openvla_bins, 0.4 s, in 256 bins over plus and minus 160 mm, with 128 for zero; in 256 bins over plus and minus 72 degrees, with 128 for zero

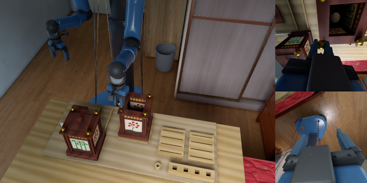R -495 -222 1550, 0 69 72, -92 -29 28, 94. L -91 58 1201, 0 69 72, 89 33 -31, 23. Base. Camera 1940, 0 -69 -72

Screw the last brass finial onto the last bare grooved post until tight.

128 128 128 128 128 128 255 136 136 133 128 122 121 1 128 128 128
